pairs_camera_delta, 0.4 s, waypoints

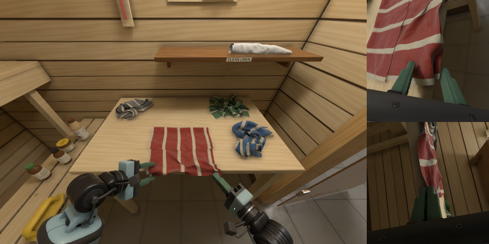R 124 210 465, -54 -50 68, -2 -80 -60, 2. L -127 194 481, 55 10 83, 1 99 -12, 45. Base. Head 0 42. Camera 1264, 0 -74 -67

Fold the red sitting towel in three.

R: position x=+0 y=+0 z=+0 grip=-1 | L: position x=+0 y=-1 z=+2 rotation rx=-4.0 ry=-0.3 rz=+0.4 grip=-1 | head pan=-0.1 tilt=+0.0
